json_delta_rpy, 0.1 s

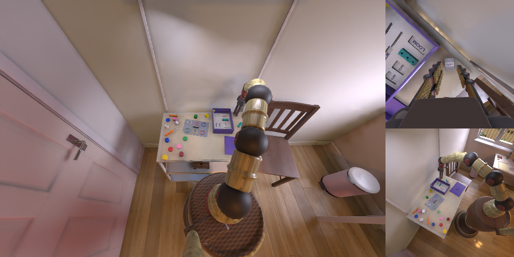R 615 -525 65, 5 -2 -100, 37 -93 3, 41. Base. Camera 45 156 951, 52 -22 -83, -38 -92 0

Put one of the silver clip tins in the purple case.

{"arm": {"position": {"x": 1.2, "y": 0.1, "z": -4.2}}}
